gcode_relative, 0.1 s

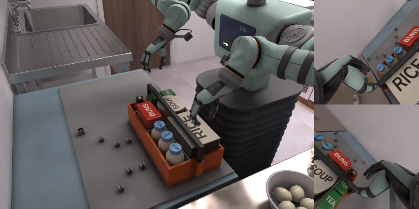R 394 -68 234, 0 1 -100, 100 1 0, 35, tips 12 16 104, 17 63 105, 3 62 105. L 394 256 236, 0 0 -100, -100 -1 0, 34, tips 13 -16 104, 18 -62 105, 4 -62 105. Base. Camera 723 665 649, -34 -73 -59, -91 42 0

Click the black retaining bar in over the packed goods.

T1 G91 G1 X-3.2 Y-6.3 Z16.9 A0.0 B0.0 C0.0 S34.2
T2 G91 G1 X-4.2 Y6.2 Z16.9 A0.0 B0.0 C0.0 S33.7
